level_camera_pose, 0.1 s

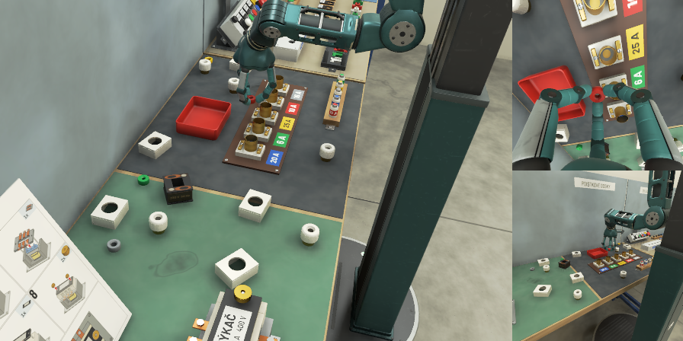R 38 656 1114, 0 100 0, 50 0 -87, 21, tips 0 -19 151, 16 9 151, -16 9 151. Base. Camera 749, 5 62 78, 100 -8 0
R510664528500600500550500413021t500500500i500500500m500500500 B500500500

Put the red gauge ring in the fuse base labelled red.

R514664538500600501536501407006t500506498i493496496m507496497
